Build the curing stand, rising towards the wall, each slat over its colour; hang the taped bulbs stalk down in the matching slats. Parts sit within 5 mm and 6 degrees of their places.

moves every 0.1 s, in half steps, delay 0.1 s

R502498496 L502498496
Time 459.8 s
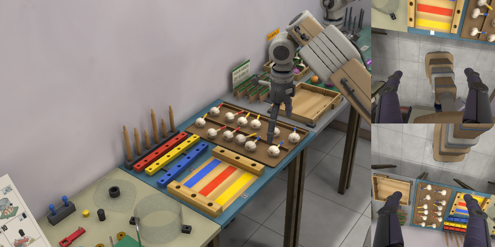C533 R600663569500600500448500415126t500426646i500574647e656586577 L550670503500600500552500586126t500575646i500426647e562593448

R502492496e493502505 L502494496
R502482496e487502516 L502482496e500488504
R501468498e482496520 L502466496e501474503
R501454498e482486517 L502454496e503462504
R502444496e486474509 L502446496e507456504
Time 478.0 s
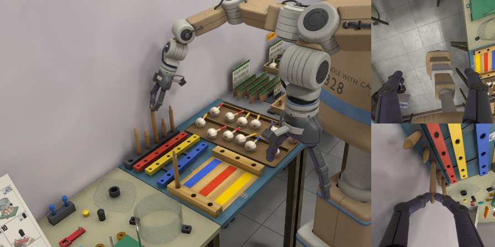C533 R450700593456588485532500405003t500489645i500509646e532618611 L541642417500600500444500583126t500575646i500426647e596565405

R546452486500480500500
R574462476500464500500
R590474471500456500500
R599482467500452500500
R605488466500448500500
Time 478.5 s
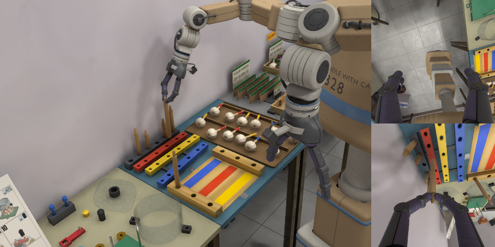C533 R467690588461588474557500418003t500489645i500509646e545619616 L541642417500600500444500583126t500575646i500426647e596565405

R603492465501448498500e553500511
R603496465499448497500e546504507
R603500465499448497500
R601504464498450499500
R598508466498454499500
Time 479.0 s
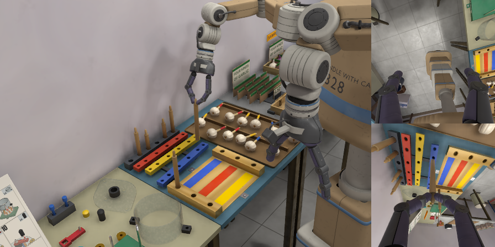C533 R494690578477589460588501452003t500489645i500509646e560619619 L541642417500600500444500583126t500575646i500426647e596565405

R580510473498460499500
R561514479499468497500
R543518484499480497500
R527518492498490499500
R516510495
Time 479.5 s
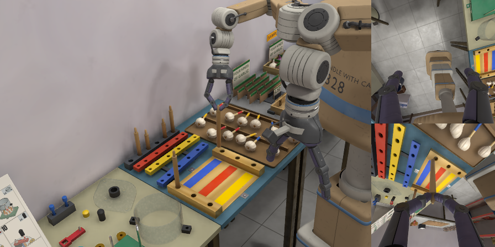C533 R511694572490588454598500479003t500489645i500509646e567618620 L541642417500600500444500583126t500575646i500426647e596565405

R508500498500498500500
hold
hold
hold
hold
R502498501e498510499
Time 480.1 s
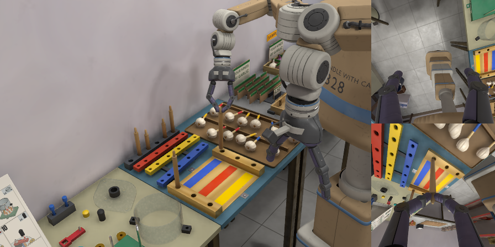C533 R512695572491588454598500480003t500489645i500509646e568618620 L541642417500600500444500583126t500575646i500426647e596565405

Re496510500
R502498501
hold
hold
R503502499499500497500
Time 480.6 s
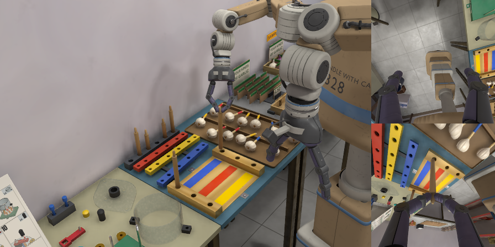C533 R512695572491588454598500480003t500489645i500509646e568619619 L541642417500600500444500583126t500575646i500426647e596565405

R504508500
R504512500
R504514500498500499500
R504520500
R504526500
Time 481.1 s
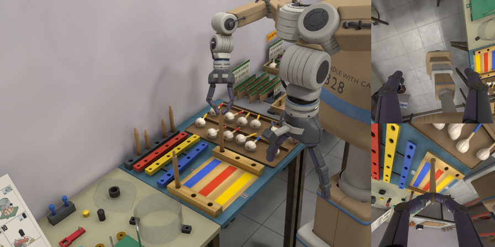C533 R512698572492588453598498480003t500489645i500509646e567620619 L541642417500600500444500583126t500575646i500426647e596565405

R505530503
R504534502
R502532501
R502530501
R504522502
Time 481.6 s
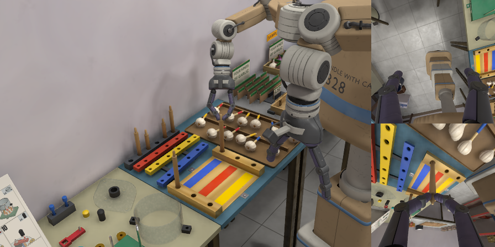C533 R512704572493587452598497481003t500489645i500509645e565621619 L541642417500600500444500583126t500575646i500426647e595565405

R506514501
hold
hold
R504504502t500509496i500487495
R502494501t500503499i500495499
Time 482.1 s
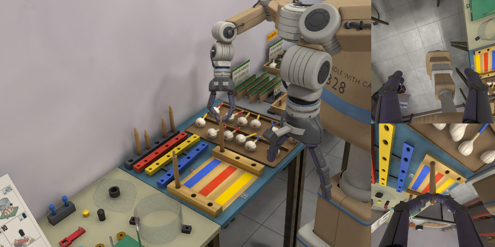C533 R512706572493587452598498481003t500489645i500509645e565622619 L541642416500600500444500583126t500575646i500426647e595565405

R502480501t500499500i500501500e502498501
R500464500502502501500t500496500i500503499e504494502
R486454497502508501500t500495500i500504499e495494502
R465456497503514499500t500493500i500508500
R436472500503528499500i500507501
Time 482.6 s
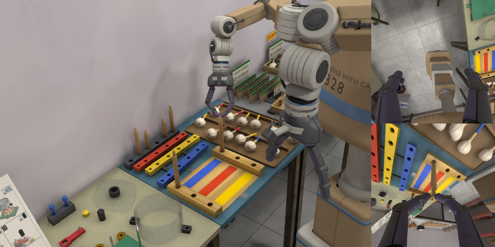C533 R510700573492588454597498478009t500486645i500511645e566620619 L541642417500600500444500583126t500575646i500426647e596565405

R415490502504540497500t500497501
R403500502504548497500i500503501
R403504502505550496500
R403508502505550496500e428506482
R403510502505550498500
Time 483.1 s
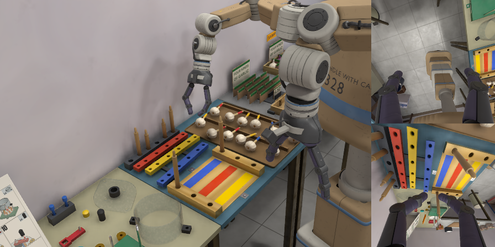C533 R487697573479590462583495444021t500481646i500519646e551620618 L541642417500600500444500583126t500575646i500426647e596565405

R403512502505550498500
R402516502505552498500
R402518502505552498500
R403518502506552497500
R408522503506550497500
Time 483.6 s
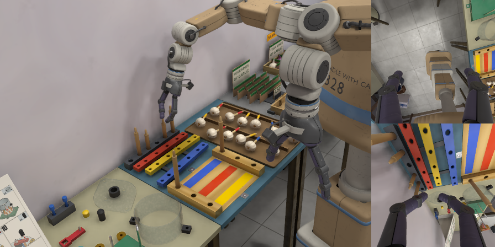C533 R459702574468592478548496412022t500481646i500519646e529617609 L541642417500600500444500583126t500575646i500426647e596565405

R415524502507546499500e414492420
R428524500504538500500e428508423
R444524499503532499500
R465524502503520499500
R481522501502510501500
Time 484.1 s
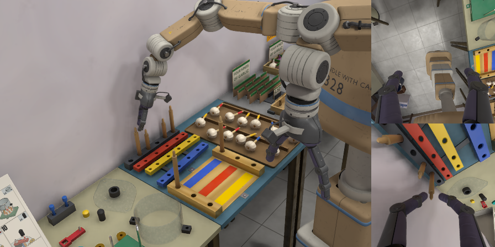C533 R438709575466594494514499401022t500481646i500519646e508615590 L541642416500600500444500583126t500575646i500426647e596565405

R495512502502504501500
hold
hold
hold
hold
hold
